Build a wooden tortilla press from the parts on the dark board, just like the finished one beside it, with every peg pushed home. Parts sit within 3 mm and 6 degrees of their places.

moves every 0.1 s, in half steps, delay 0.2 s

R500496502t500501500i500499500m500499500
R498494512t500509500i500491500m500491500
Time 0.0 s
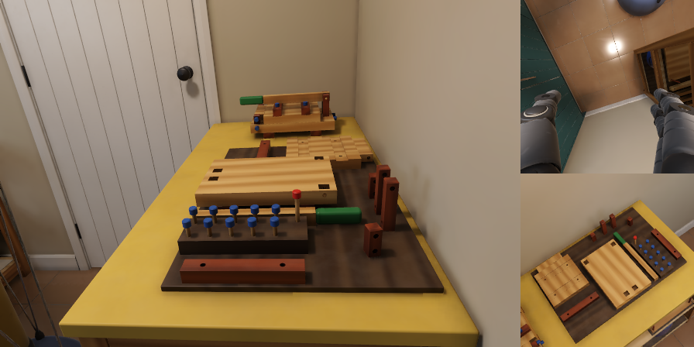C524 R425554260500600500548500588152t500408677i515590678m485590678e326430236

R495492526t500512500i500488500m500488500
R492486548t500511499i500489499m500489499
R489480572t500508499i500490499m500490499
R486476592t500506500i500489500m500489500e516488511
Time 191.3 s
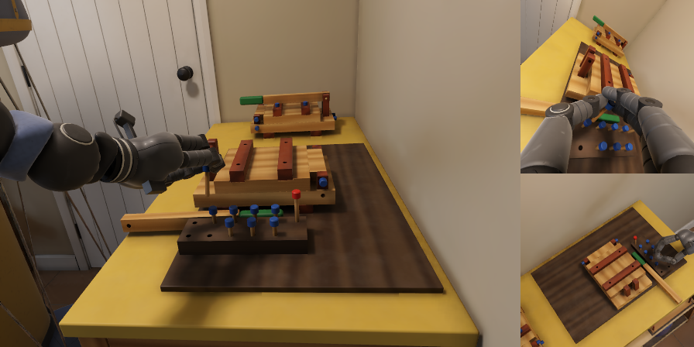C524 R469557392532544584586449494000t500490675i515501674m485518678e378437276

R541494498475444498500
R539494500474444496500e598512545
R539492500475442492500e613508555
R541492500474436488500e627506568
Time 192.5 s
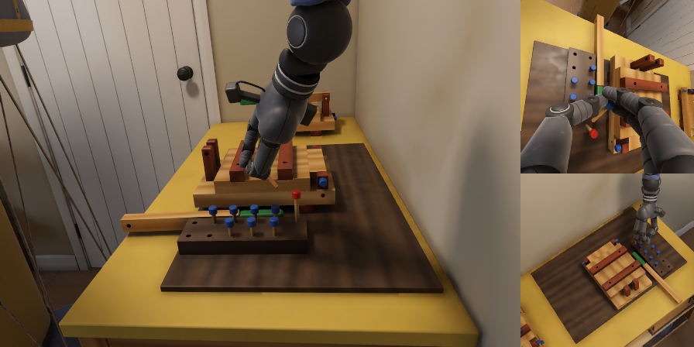C524 R494556389461583540497455589000t500490675i515501674m485518678e438433314

R543494499500426469500e548466558
R543496497505426470500t500515493
R541496498511426470500
R541496500516428473500
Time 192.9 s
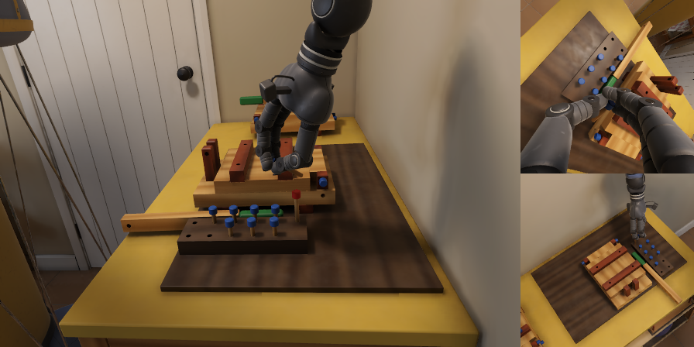C524 R504556388465591521442461572000t500490675i515501674m485518678e448425324

R541496498518428475500
R540496496521428478500
R540496496524428481500
R542496495526430487500
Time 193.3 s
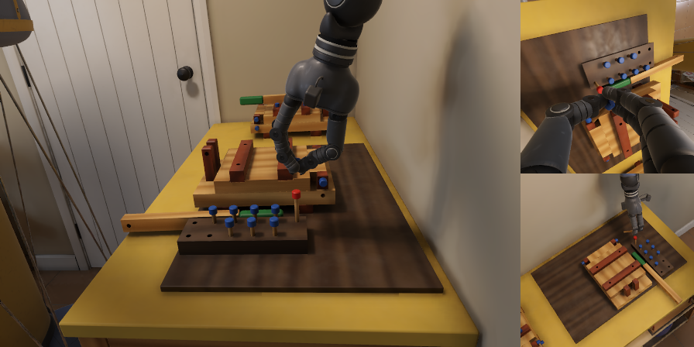C524 R514556387472594517407469518000t500490675i515500674m485518678e451422328

R540500496527432491500
R538508496527434493500
R530530496522446496500m500476489
R518558499514464496500
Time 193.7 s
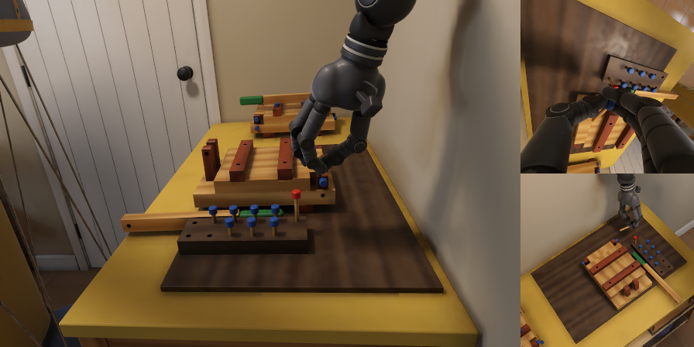C524 R522557386469593521408475471000t500490675i515500674m485518678e457421338

R509582502508480498500
R501596502
R496588509
R496562516499500498500
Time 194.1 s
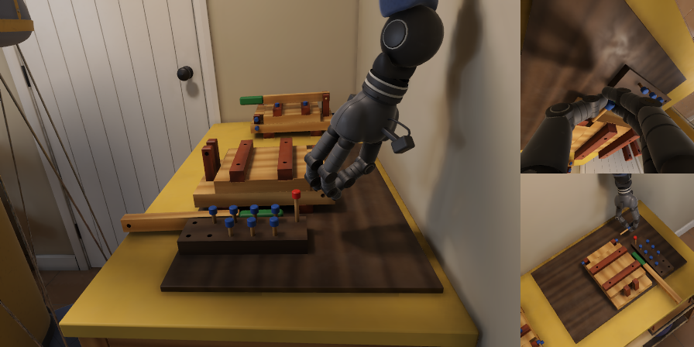C524 R526574385465591523414479453000t500489675i515500674m485518678e463432350

R499530519
R496510517
R499498511
R497496505
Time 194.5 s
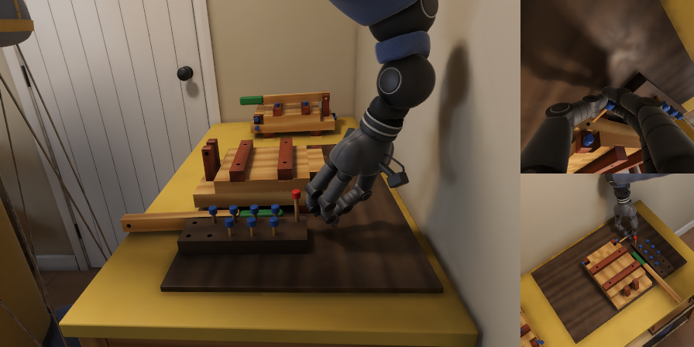C524 R526583389465591523414479453000t500489675i515500674m485518678e464438355

hold
hold
hold
hold
hold
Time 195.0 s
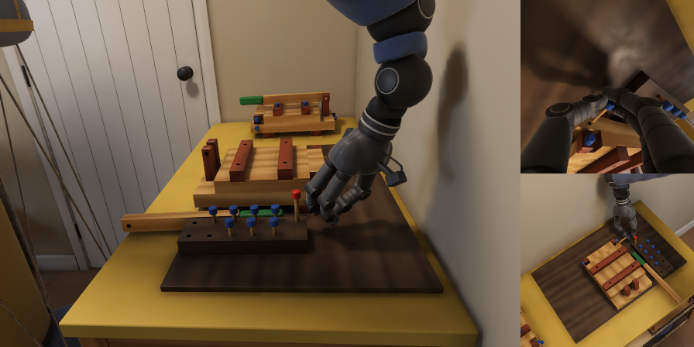C524 R526583389466591522414479453000t500490675i515500674m485518678e464438355

Rt500515494m500476489
hold
hold
R499496504
R502496508502500499500
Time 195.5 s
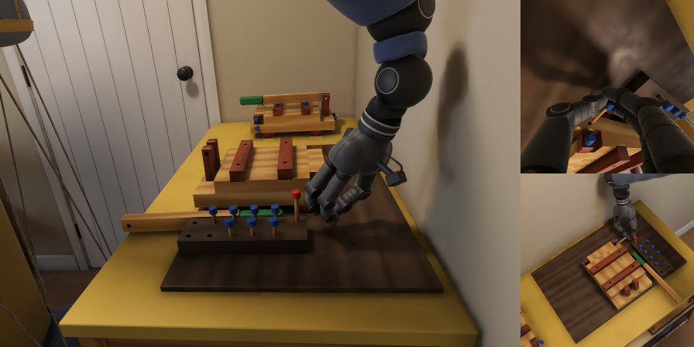C524 R526583389466591522414479453000t500489676i515500674m485518678e464438355

R503496512
R499496511502500499500
R496498509t500516493m500475489
R494500508
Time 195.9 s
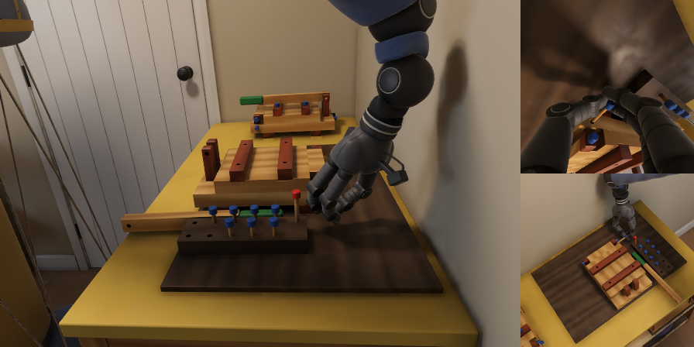C524 R527583391466591524414480452000t500489676i515500674m485518678e464439356

R494500508
R494498508
R496496509
R498496509
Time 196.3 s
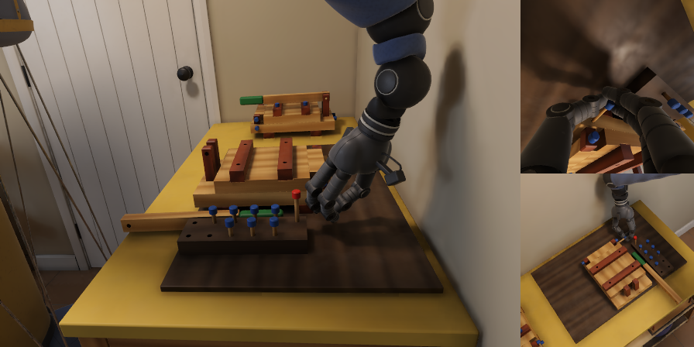C524 R526584392466591524414480452000t500489676i515500674m485517678e464439356

R499496511
R499496511
R499496511
hold
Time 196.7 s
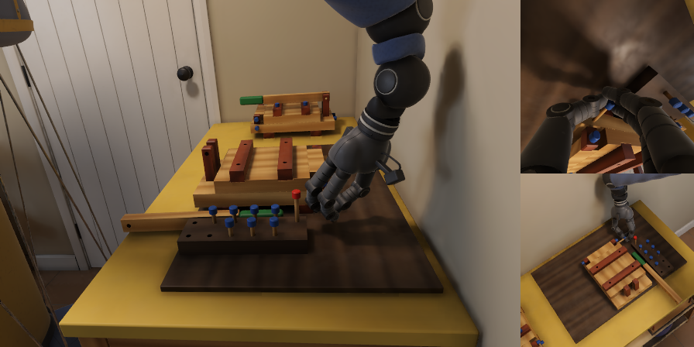C524 R526584393466591524414480452000t500489676i515500674m485518678e464439356

hold
R496496507
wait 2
Rt500515493i500492496m500474488
hold
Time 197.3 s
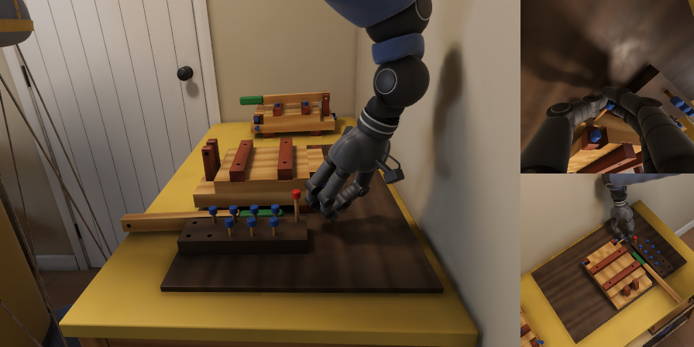C524 R526584393466591524414480452000t500489676i515500674m485518678e464439356

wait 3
R497496505t500508497i500496498m500486495
Rt500501500i500499500m500499500
R497496503t500499500i500501500m500501500
Rt500497500i500503500m500502500
R499494502t500496499i500504499m500503499
R500490500t500491499i500514501m500507499
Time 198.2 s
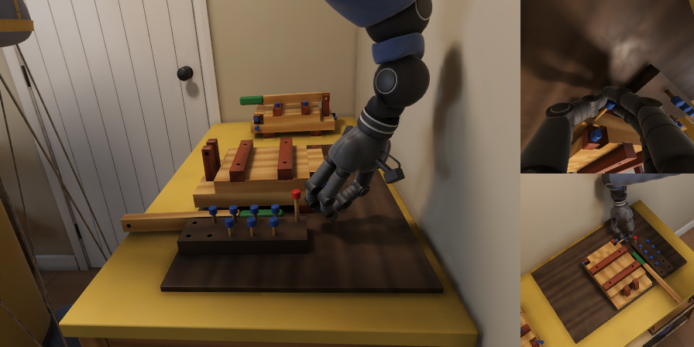C524 R526584394466591524414480452001t500487676i515502674m485520679e464439356

R503478495t500483500i500522503m500516499
R506468492500502500500t500477501i500528503m500522500
R508462492500506500500t500474501i500530503m500525501
R505462495498512501500t500474500i500532501m500526500
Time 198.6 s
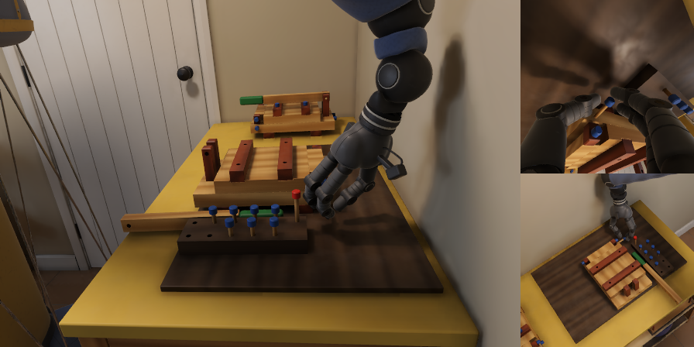C524 R528580393466591524414480453037t500470676i515523677m485535678e464437356

R501468498496518501500t500473500i500531501m500526500
R498474501496522499500t500476500i500530500m500525500
R497476503496524499500t500475500i500528499m500521500
R493476504496524501500t500473500i500522500m500522500
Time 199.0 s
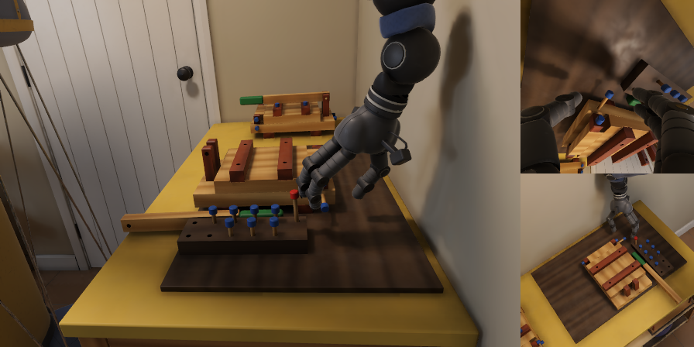C524 R529574392469591526409480464104t500437677i515562679m485565679e462434349

R493476504496524501500t500479499i500518499m500522498
R495476503496524499500t500490500i500512500m500517497
R495478503496524501500m500506499
R495478503496524501500t500499500i500502500m500501500
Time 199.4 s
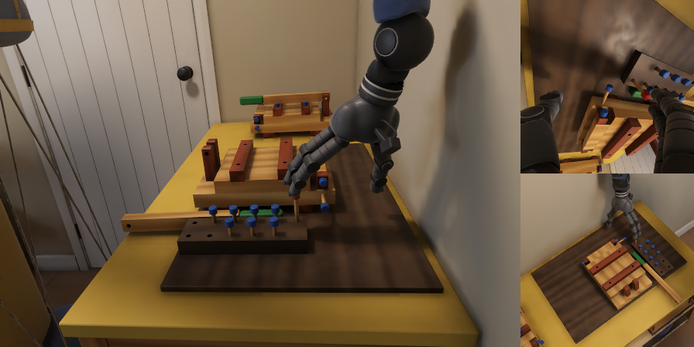C524 R529569392474592528404479482152t500409677i515589678m485590678e458432341

R497476503496524501500m500497501
R497476503496524501500
R497476503494524502500
R495478503495524503500
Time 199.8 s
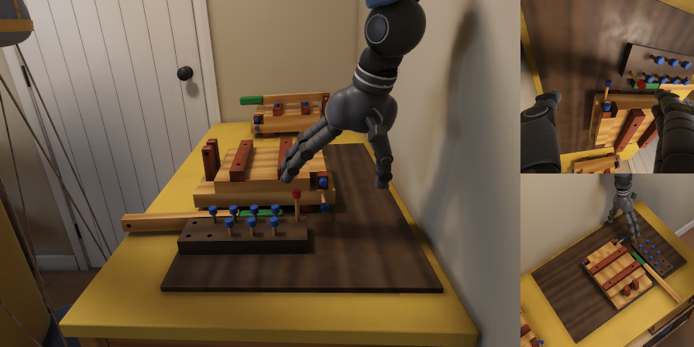C524 R529565393478593529403477500152t500408677i515590678m485591678e454432335

R495476505497524503500e493496489
R495476503497524503500
R497476503496524501500
R497478503496524501500
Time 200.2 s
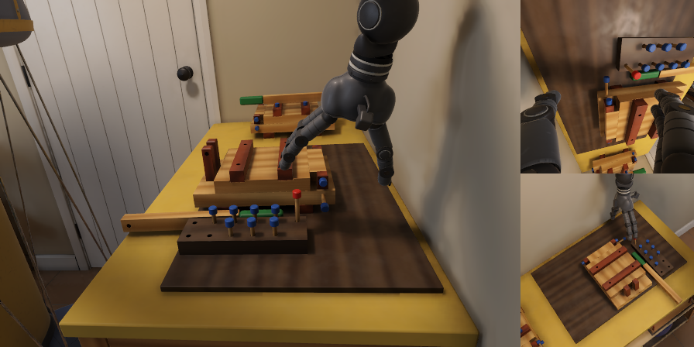C524 R528560393482594530405476521152t500408677i515591678m485590678e452430330

R495480505497524503500
R496480509497524503500
R493486514497524503500
R492490517497524503500
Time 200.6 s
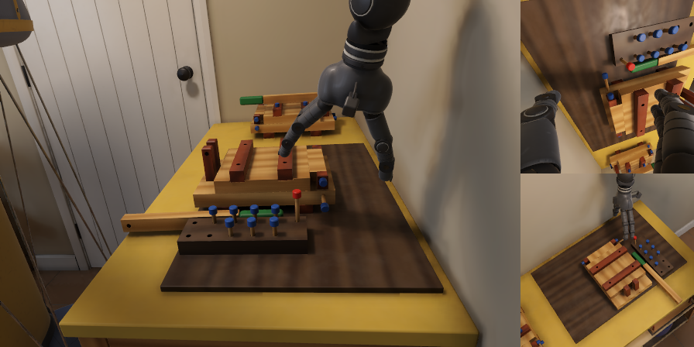C524 R528557394486594530411475538152t500408677i515591678m485590678e449430326

R490494519497524505500
R490496519497524505500
R491498521497526503500
R491498521497524503500
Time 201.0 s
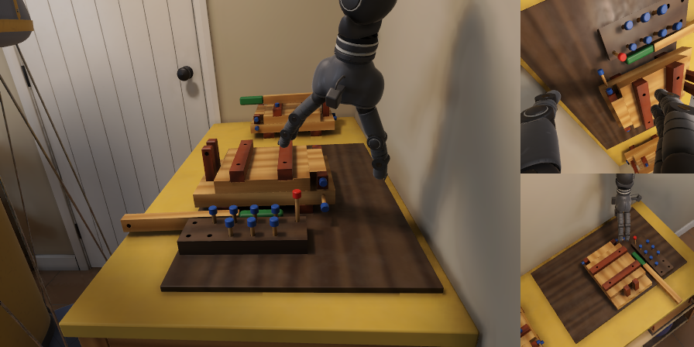C524 R527556398489595530421473555152t500408677i515591678m485590678e447431325

R491496523499524504500
R491496523499524504500
R491498521499524504500
R493496520499524502500e501506502
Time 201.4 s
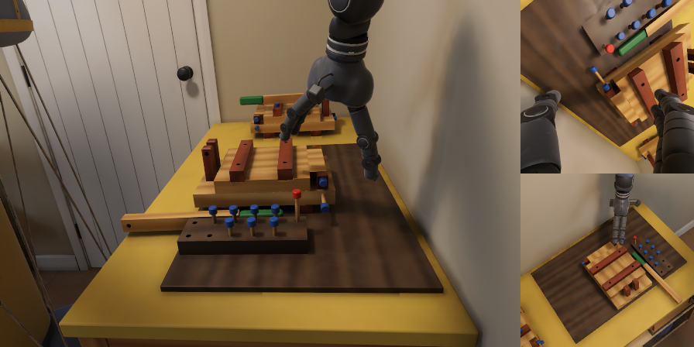C524 R526556402491595530431472567152t500408677i515591678m485590678e446433323

R492498518497524505500
R490498519497524505500
R491506515499524504500
R494508510499524504500
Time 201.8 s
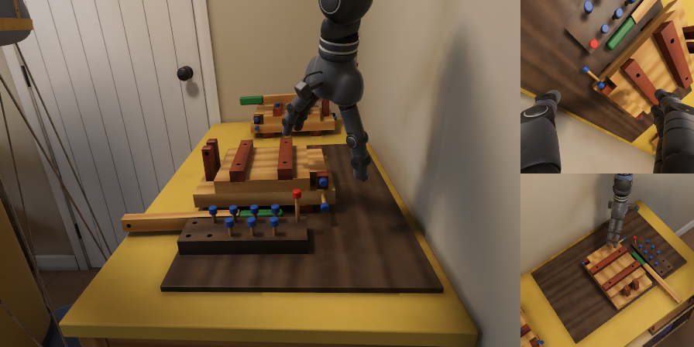C524 R525557406494595529448472580152t500408677i515591678m485590678e446434323

R495512505499524504500
R495514505499524504500
R495516505501524504500
R495516505501524504500
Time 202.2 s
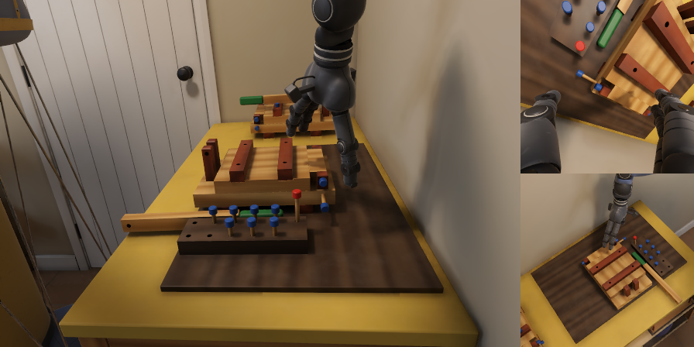C524 R524560407495595530462471588152t500408677i515591678m485590678e445438323

R497516505499524504500
R497516505499524504500
R495516505501524504500
R495516505501524504500
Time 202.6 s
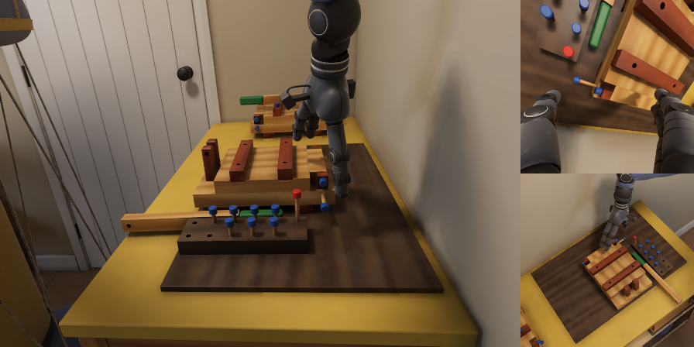C524 R524564408497595530479470593152t500408677i515591678m485590678e444442323

R495518503501522504500
R497520503501520502500
R499524502501514502500e502514506
R497528503501508502500
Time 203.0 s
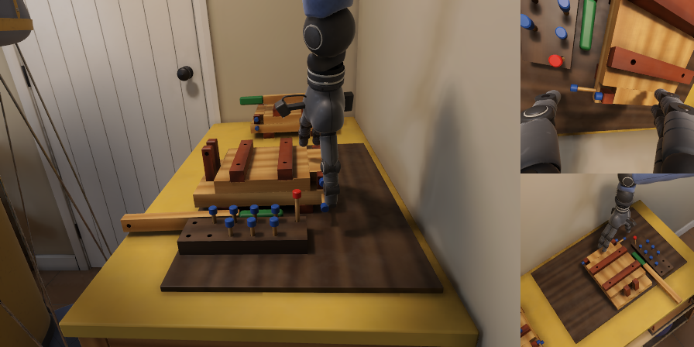C524 R524569408500595531498469595152t500408677i515591678m485590678e442446322

R499522502
R497514503
R497506503
hold
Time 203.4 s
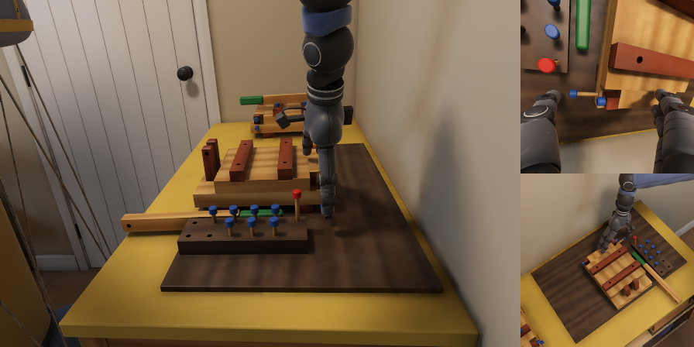C524 R524574408500595531500469595152t500408677i515591678m485590678e443448323

hold
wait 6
R498500509500504500500
R498504515498506501500
R498506517494504502500
